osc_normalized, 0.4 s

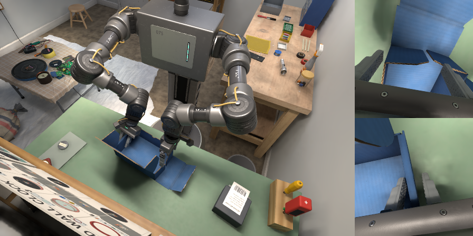R 496 -96 33, 48 -15 -86, -16 -98 9, 30. L 484 146 70, 19 -2 -98, 98 -11 19, 107. Base. Camera 879 313 922, -58 -20 -79, -39 92 5

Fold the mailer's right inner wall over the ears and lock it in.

[-0.004, -0.019, -0.108, 0.000, 0.000, 0.000, 0.45, 0.000, 0.000, 0.000, 0.000, 0.000, 0.000, -0.94, 0.000, 0.000, 0.000]
